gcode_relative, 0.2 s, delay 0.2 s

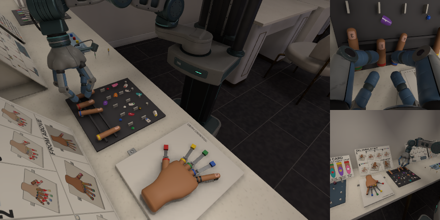R 627 -126 75, 8 30 -95, 85 48 22, 38, tips 0 -28 157, 28 0 157, 0 28 157, -29 0 157. Base. Camera 860 379 510, -60 -38 -70, -61 79 9

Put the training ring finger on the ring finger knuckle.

G91 G1 X-3.5 Y18.9 Z0.3 A-3.6 B0.2 C-5.5 S37.6
